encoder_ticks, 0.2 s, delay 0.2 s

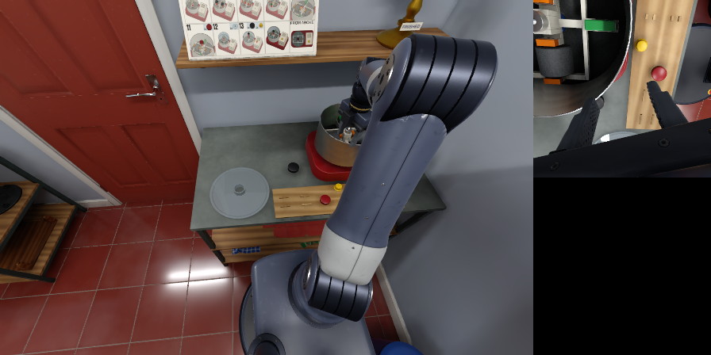R joints 23 33 76 0 71 -132, 503 -188 269, -1 0 -100, -94 -33 1, 58. Torso joints 539. Base. Camera 13 145 773, 57 -6 -82, -11 -99 0
2308,2429,2915,2043,2853,549,58,539,0,0,2048

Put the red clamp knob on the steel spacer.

2302,2398,3109,2042,2691,555,58,539,0,0,2048
